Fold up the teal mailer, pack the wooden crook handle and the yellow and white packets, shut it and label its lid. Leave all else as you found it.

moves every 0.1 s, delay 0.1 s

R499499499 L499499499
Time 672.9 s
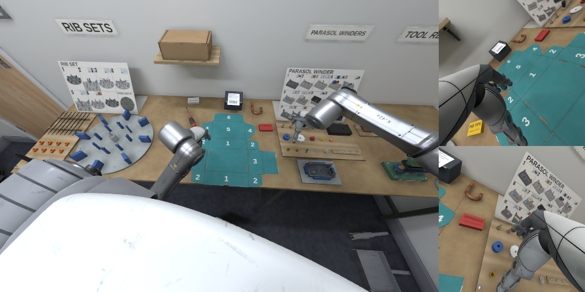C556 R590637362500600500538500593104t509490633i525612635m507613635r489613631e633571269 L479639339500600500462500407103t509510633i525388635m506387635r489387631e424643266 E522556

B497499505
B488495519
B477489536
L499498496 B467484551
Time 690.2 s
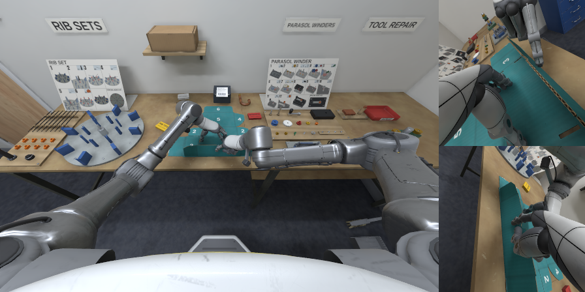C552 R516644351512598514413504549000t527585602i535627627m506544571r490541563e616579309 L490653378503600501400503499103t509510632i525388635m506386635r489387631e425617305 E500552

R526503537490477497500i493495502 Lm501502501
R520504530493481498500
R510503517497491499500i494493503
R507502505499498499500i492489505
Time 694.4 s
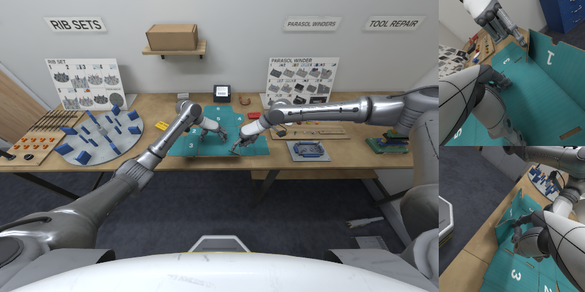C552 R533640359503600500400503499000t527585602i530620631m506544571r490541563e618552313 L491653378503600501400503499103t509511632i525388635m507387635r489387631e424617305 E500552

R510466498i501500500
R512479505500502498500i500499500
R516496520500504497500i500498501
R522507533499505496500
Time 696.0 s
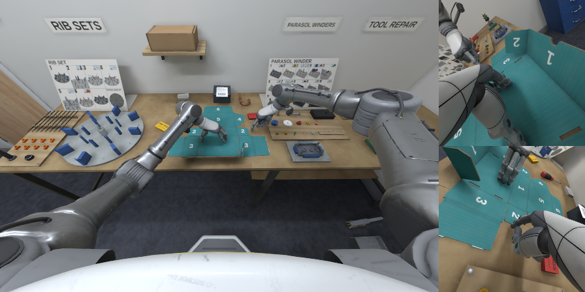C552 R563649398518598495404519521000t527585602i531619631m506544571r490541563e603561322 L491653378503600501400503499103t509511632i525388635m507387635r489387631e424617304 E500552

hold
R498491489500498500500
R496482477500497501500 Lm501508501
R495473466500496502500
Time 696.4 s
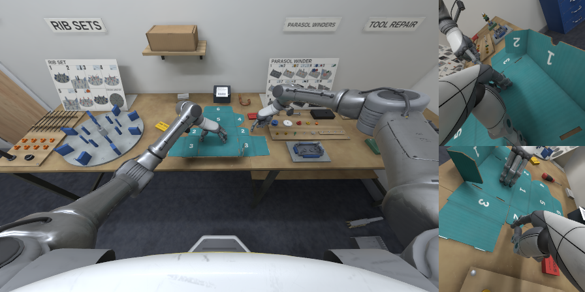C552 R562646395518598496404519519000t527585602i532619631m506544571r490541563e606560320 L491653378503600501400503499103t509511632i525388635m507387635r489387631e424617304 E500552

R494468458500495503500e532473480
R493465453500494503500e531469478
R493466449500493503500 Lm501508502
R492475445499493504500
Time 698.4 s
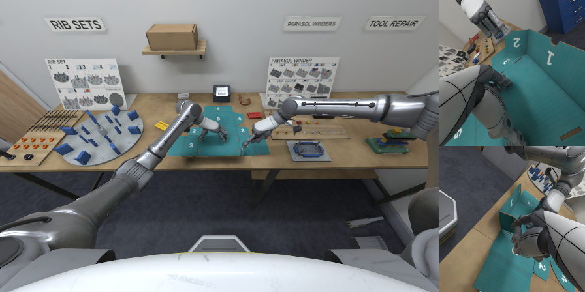C552 R546639362503600500400503499000t527585602i532618632m506544571r490541563e624551307 L491652378503600501400503499103t509511632i525388635m506387635r489387631e424617305 E500552

R473501493i499501499
R478505488
R482506486i500502499 Lm501508502
R487507486
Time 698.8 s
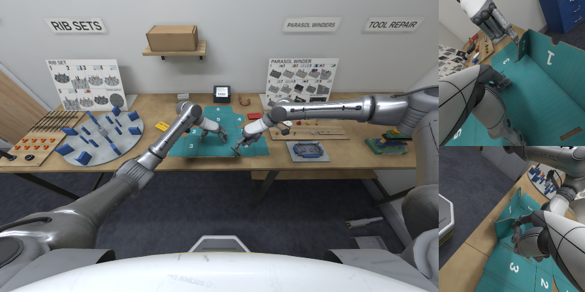C552 R535641359503600500400503499000t527585602i530618631m506544571r490541563e619552312 L491653378503600501400503499103t509511632i525388635m506387635r489387631e424617305 E500552

R492504489
R500491500
R506477510e502488499
R509468504e506480496
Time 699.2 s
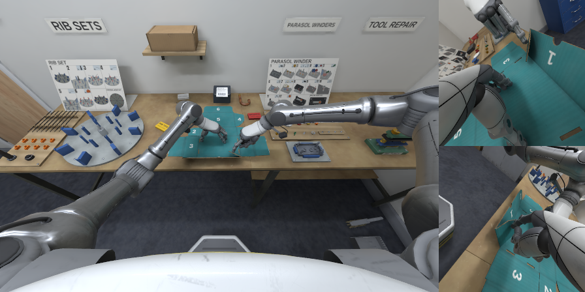C552 R534639357503600500400503499000t527585602i531619631m506544571r490541563e619552312 L491653378503600501400503499103t509511632i525388635m506387635r489387631e424617305 E500552

R509467496i501501500
R512481505499502498500i501500500
R516497521499504497500i500499500 Lm501508503
R521506536499505496500
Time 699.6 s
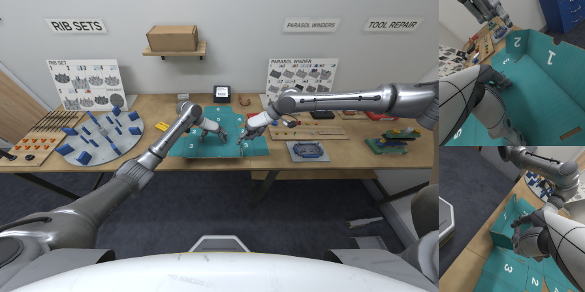C552 R539629360504600500400504501000t527585602i532619631m506544571r490541563e622544309 L491653378503600501400503499103t509511632i525388635m506387635r489387631e424617305 E500552

R526509545499506495500
R529510549500507495500e484508514
R532510551500508494500e479508516 Le502501500
R532510552500508493500e475511518
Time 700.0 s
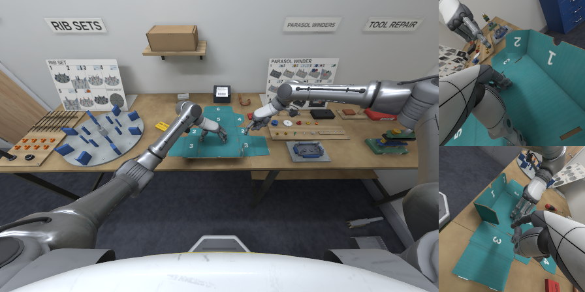C552 R551633379511599498401511510000t527585602i531618631m506544571r490541563e618547313 L491653378504600501400504499103t509511632i525388635m506387636r489387631e424617305 E500552

R530513550500508494500 Lm501508501
R521523535501506495500
R511532519501503497500
R504530509501501498500
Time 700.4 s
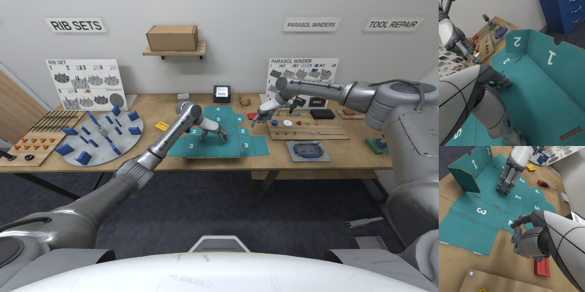C552 R562641397517598495404518520000t527585602i531618631m506544571r490541563e607554320 L491653378503600501400503499103t509511632i525388635m506387635r489387631e424617304 E500552

R500523503
R498512500
hold
hold
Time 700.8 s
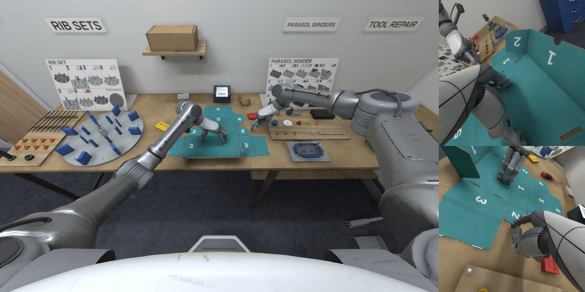C552 R563649398518598495404518521000t527585602i531618631m506544571r490541563e603562322 L491653378503600501400503499103t509511632i525388635m506387635r489387631e424617304 E500552

hold
R498505500500500498500
R496510500499500496500e487503506
R493508499e488501506
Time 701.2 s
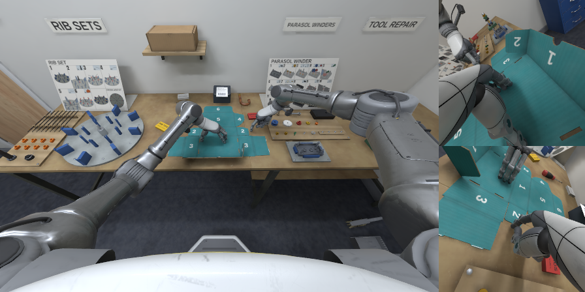C552 R562651398520598495404520521000t527585602i531618631m506544571r490541563e602562322 L491653378503600501400503499103t509511632i525388635m506387635r489387631e424617305 E500552

R491503499
R492503499i500501500
R495504499500500501500i500502500 Lm502508502
R500510498502500511500
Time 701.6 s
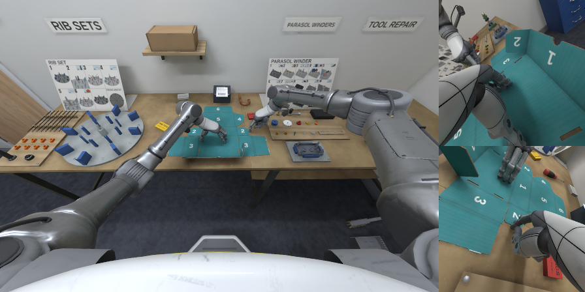C552 R560651399520598495404521521000t527585602i531615632m506544571r490541563e600561324 L491653378503600501400503499103t509511632i525388635m506387635r489387631e424617305 E500552

R505517498505500522500i501505499
R506521498506500527500
R504520498506501527500
R501509498504501518500
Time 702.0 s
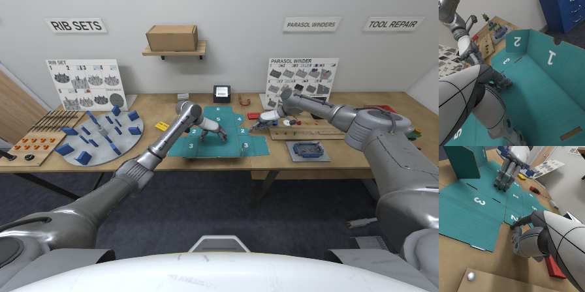C552 R560657399487599502403487521000t527585602i531616633m506544571r490541563e605573318 L490653378503600502400503499103t509511632i525388635m507387635r489387631e424617305 E500552

R498496499502500507500i500505498
R493487500501500503500i500505498
R491483499501500503500e504493500
R488484499501500504500i501509496e502494501
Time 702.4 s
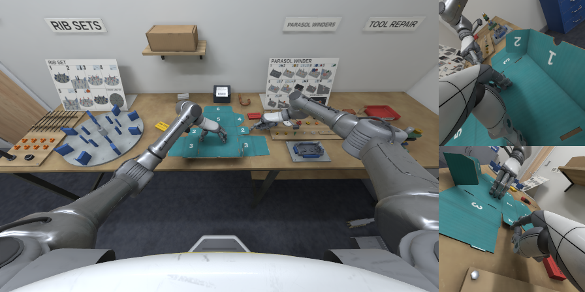C552 R560655398474596506406473521000t527585602i531614633m506544571r490541563e606579315 L490653378503600501400503499103t509511632i525388635m507387635r489387631e424617304 E500552

R484485499501500504500
R481489500500500503500i501510495
R482492500i501505497 Lm501507502
R482495499500500498500
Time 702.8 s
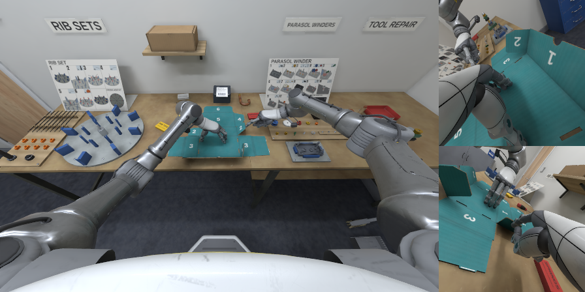C552 R553649398469595506407469520000t527585602i531622629m506544571r490541563e608577314 L491653378503600501400503499103t509511632i525388635m507387635r489387631e424617304 E500552

R482496499499500495500i501503499
R480492499498500491500i500499501
R477490500497500487500e489474514
R475492500497500484500i500501500e482471519
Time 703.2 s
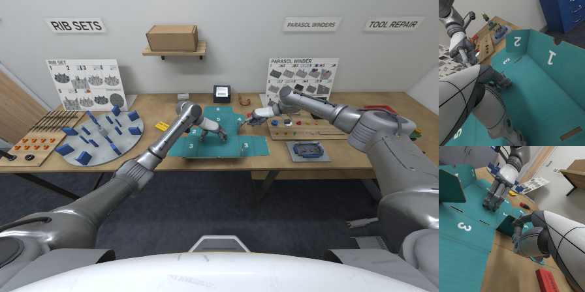C552 R546647398479598504405479521000t527585602i532622629m506544571r490541563e607573316 L490653378503600501400503499103t509511632i525388635m507387635r489387631e424617304 E500552

R475496500497500484500i500499500e477475519
R477500500497500484500i500499501
R480503500497500485500i500498501
R484506499498500488500i500498501 Lm501508502
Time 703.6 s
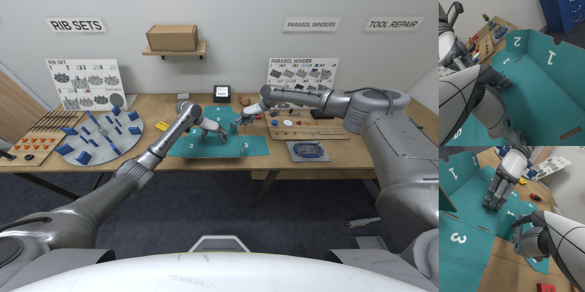C552 R537646398503600499402503521000t527585602i531621630m506544571r490541563e599561324 L491653378503600501400503499103t509511632i525388635m507387635r489387631e424617305 E500552

R489509499498500491500
R492510500
R495508500i500499500
R500497499
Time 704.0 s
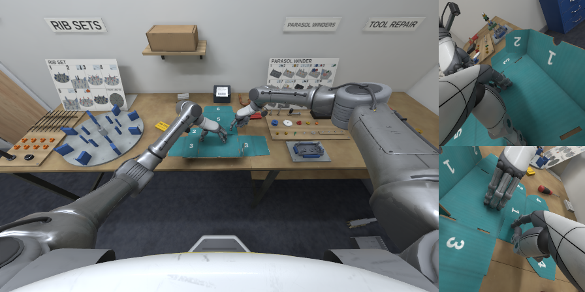C552 R533649398513599496403513521000t527585602i531619631m506544571r490541563e591560328 L491653378503600501400503499103t509511632i525388635m507387635r489387631e425617304 E500552

R505484499
R511476500501500501500
R517474500501500503500e517487494
R525472500501500505500e521486492
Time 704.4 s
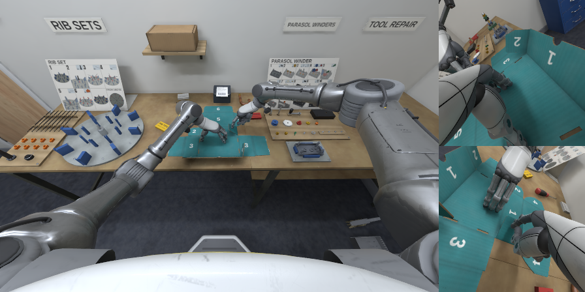C552 R536642398512599498403512521000t527585602i531618631m506544571r490541563e594557327 L491653378503600501400503499103t509511632i525388635m507387635r489387631e424617304 E500552

R527471499501499505500e521489492
R516472496500495501500
R505474492499491498500
R512481485499491497500
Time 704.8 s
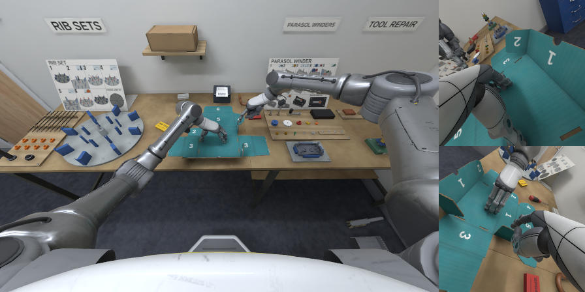C552 R544630397508600499402508517000t527585602i531618631m506544571r490541563e603550323 L490653378503600501400503499103t509511632i525388635m507387635r489387631e424617304 E500552

R526491479499493496500
R541503477499496496500e526496484
R548511477499498497500e527497481
R550515477499500497500
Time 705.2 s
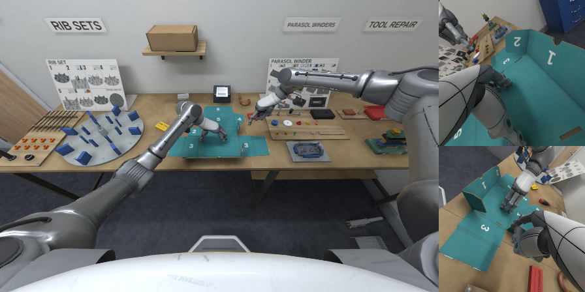C552 R558628388513599500401513508000t527585602i531619631m506544571r490541563e612546318 L491653378503600501400503499103t509511632i525388635m507387635r489387631e424617305 E500552

R549515477499500497500
R547517477499500497500
R542520480499500497500
R527527487e507509493
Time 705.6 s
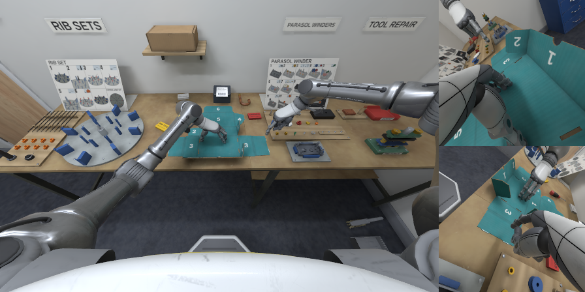C552 R579635378517599499402517508000t527585602i531619631m506544571r490541563e624547307 L490653378503600501400503499103t509511632i525388635m507387635r489387631e424617305 E500552

R511531493
R502527498
R499519500500500499500
R499509499
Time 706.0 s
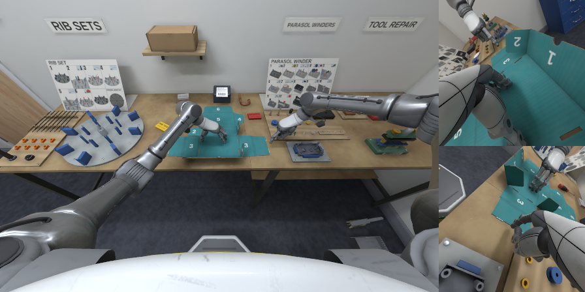C552 R585648375518598498402518507000t527585602i531619631m506544571r490541563e626552305 L490653378503600501400503499103t509511632i525388635m507387635r489387631e424617305 E500552

R499502499 Lm500508502
hold
hold
R497505500500500498500
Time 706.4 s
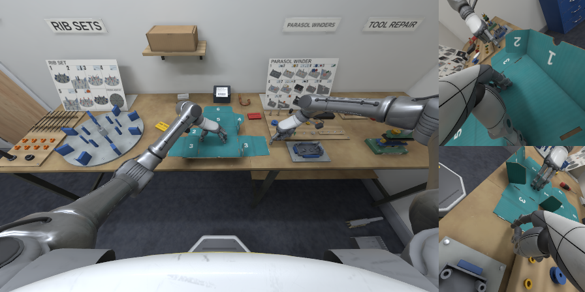C552 R585649375518598499402518507000t527585602i531619631m506544571r490541563e626553306 L490653378503600501400503499103t509511632i525388635m506387635r489387631e424617305 E500552

R495510500500500496500 Lm501508502
R492508500
R492503500
R493503499i499501500
